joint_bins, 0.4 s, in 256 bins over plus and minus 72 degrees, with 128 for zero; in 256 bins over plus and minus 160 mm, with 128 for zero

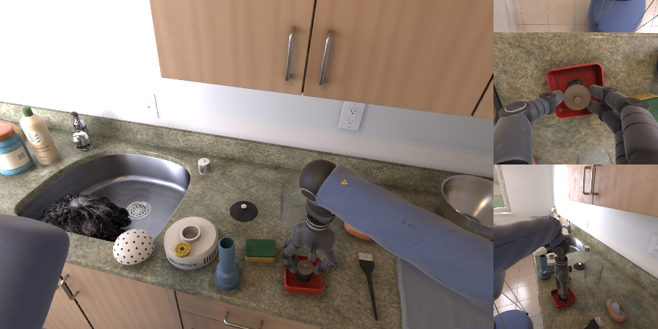R joints 151 62 -137 132 -81 25 64, 528 -406 974, -1 1 -100, 6 100 1, 43, tips 0 -33 176, 15 33 178, -15 32 177. Torso joints 528. Camera -21 -344 1748, 77 17 -62, 24 -97 2

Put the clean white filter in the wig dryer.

129 123 133 127 129 131 133 105 128 120 128 128 135 128 128 135 128 128
